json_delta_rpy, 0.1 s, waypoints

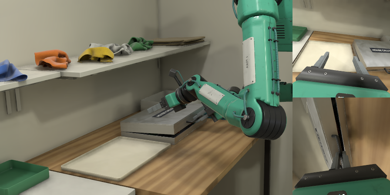R 457 -193 67, 82 3 -58, -58 -2 -82, 10. L 462 172 205, 88 -12 -46, -13 -99 0, 80. Base. Camera -279 1518 585, 50 -84 -21, -87 -50 -4

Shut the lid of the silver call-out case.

{"right": {"position": {"x": 0.2, "y": -0.3, "z": -1.7}, "rotation": {"roll": 0.3, "pitch": -0.2, "yaw": -0.2}, "grip": 0.07}, "left": {"position": {"x": 0.6, "y": 0.8, "z": 0.1}, "rotation": {"roll": 0.0, "pitch": -0.6, "yaw": 0.2}}, "base": {"forward": -0.1, "left": 0.3, "turn_left": 0.0}}
